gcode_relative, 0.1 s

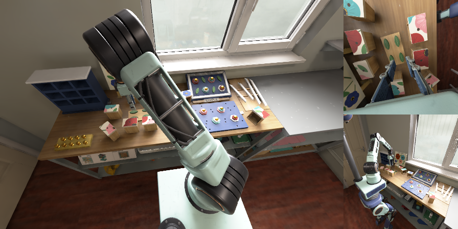R 514 290 163, 0 0 -100, -100 -6 0, 37. Base. Head -8 54. Camera -8 124 740, 58 -8 -81, -14 -99 0

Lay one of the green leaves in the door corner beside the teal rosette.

M100 (base) -0.6 -11.4 0.0
